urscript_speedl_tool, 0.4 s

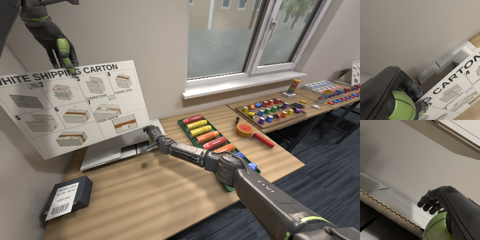R -201 537 525, -44 79 43, -38 -60 70, 78, tips 15 -7 124, 21 86 126, 4 86 125, -12 85 122, -28 86 109. L -373 126 438, 11 96 -26, 37 -28 -89, 0, tips 15 -38 123, 21 -50 125, 4 -50 125, -13 -48 122, -27 -48 109. Base. Head -5 38. Camera 618, 0 62 79, 100 0 0

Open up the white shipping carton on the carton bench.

speedl(in_tool([-0.005, -0.018, -0.001, -0.01, 0.15, 0.09]), a=5) # right
rq_move(106) # right
set_thumb([0.001, 0.051, 0.006]) # right
set_index([0.000, -0.006, -0.003]) # right
set_middle([0.000, -0.004, -0.003]) # right
set_ring([0.000, 0.002, 0.000]) # right
set_little([0.000, -0.007, 0.002]) # right
speedl(in_tool([0.000, 0.000, 0.000, 0.00, 0.00, 0.00]), a=5) # left
rq_move(255) # left
set_thumb([0.000, 0.000, 0.000]) # left
set_index([0.000, 0.000, 0.000]) # left
set_middle([0.000, 0.000, 0.000]) # left
set_ring([0.000, 0.000, 0.000]) # left
set_little([0.000, 0.000, 0.000]) # left
set_base([0.000, 0.000, 0.000])
set_head([0.00, 0.00])
